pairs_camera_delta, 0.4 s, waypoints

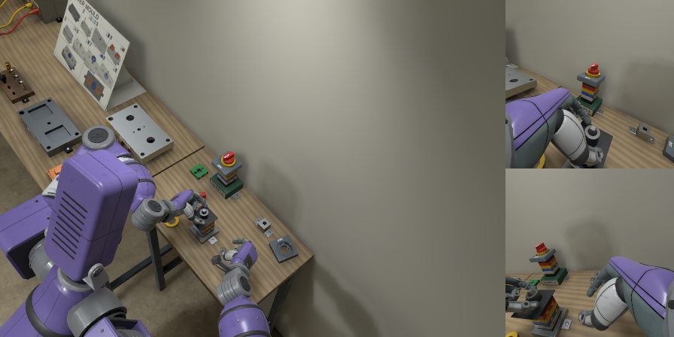R -67 231 1312, -50 -7 86, 79 -45 42, 15, tips 15 26 124, 16 69 126, 6 43 74, -10 40 66. L -154 138 1378, 57 52 64, -5 80 -60, 28, tips 15 -17 124, 15 -76 125, 7 -44 74, -10 -40 65. Base. Camera 1310, 9 -60 -80

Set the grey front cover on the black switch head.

R: position x=+10 y=-4 z=-1 rotation rx=-0.4 ry=+2.7 rz=+3.6 grip=+13 thumb thumb_x=+0 thumb_y=-11 thumb_z=+0 index index_x=-1 index_y=+10 index_z=-1 middle middle_x=+0 middle_y=+0 middle_z=+0 ring ring_x=+0 ring_y=+0 ring_z=+0 | L: position x=-8 y=-18 z=-18 rotation rx=-0.1 ry=+0.3 rz=+0.4 grip=+1 thumb thumb_x=+0 thumb_y=+0 thumb_z=+0 index index_x=+0 index_y=+1 index_z=+0 middle middle_x=+0 middle_y=+0 middle_z=+0 ring ring_x=+0 ring_y=+0 ring_z=+0 | base forward=+0 left=+0 turn_left=+0.0
